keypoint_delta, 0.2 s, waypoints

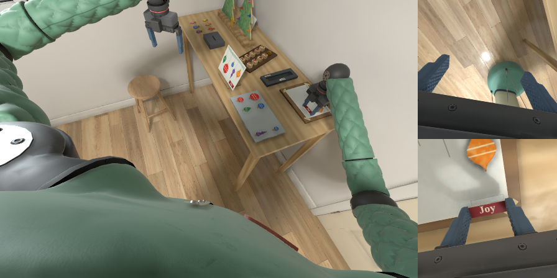R 507 676 560, 0 100 0, 34 0 -94, 53. L -167 412 662, 0 100 0, 93 0 -38, 110. Base. Head 22 60. Camera 720, 0 87 49, 100 0 0

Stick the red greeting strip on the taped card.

R499515498502500497499500505 L500500500500500500500500500 B500500500 E499500
